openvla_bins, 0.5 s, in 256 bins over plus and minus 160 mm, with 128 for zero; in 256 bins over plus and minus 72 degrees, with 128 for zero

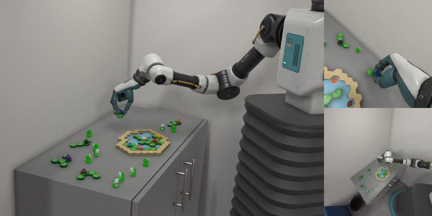R -160 9 1641, -11 95 28, -98 -16 13, 8, tips 14 34 124, 24 56 125, 6 59 124, -10 42 56, -22 42 51. Base. Camera 607, 7 -95 -31

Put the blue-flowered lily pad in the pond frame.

128 128 125 128 128 128 0 128 128 128 128 128 128 128 128 128 128 128 128 128 128 128 180 203 109
